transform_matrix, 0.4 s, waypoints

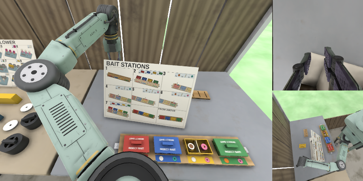R 799 9 174, -1 0 -100, -3 -100 0, 28. Base. Camera 236 -14 522, 69 -12 -72, -17 -98 0
matrix: 1.000 -0.028 -0.006 0.799 -0.027 -1.000 0.002 0.009 -0.006 -0.002 -1.000 0.174; gripper: 0.028
base: 0.000 0.000 0.000

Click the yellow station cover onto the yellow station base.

matrix: 0.973 -0.232 -0.002 0.788 -0.232 -0.973 -0.004 -0.144 -0.001 0.004 -1.000 0.175
